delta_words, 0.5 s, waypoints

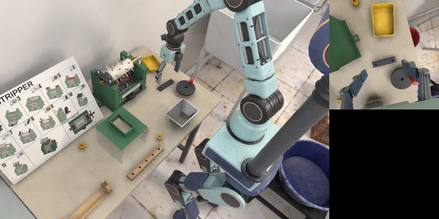R 136 914 890, 0 100 0, 72 0 70, 115. Base. Camera 1749, 11 80 60, 99 -13 0

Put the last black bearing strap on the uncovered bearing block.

R down 60 near 1 tipaway 0 close 1 B500500500
